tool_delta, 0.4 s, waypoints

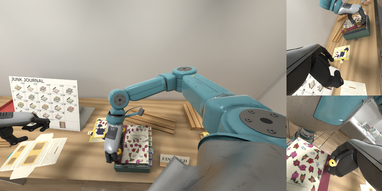R -100 438 168, 1 100 1, -26 1 -97, 22, tips 15 27 124, 24 63 126, 6 64 126. L -398 356 193, 0 100 0, -73 0 -69, 20, tips 17 -22 106, 17 -71 108, 6 -43 74. Base. Head -43 40. Camera 558, 0 64 76, 100 0 0

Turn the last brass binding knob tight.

R500500499500500397506t500499500i500505500m500504500 L500500499500500501501t500500500i500500500m500500500 B500500500 E500500
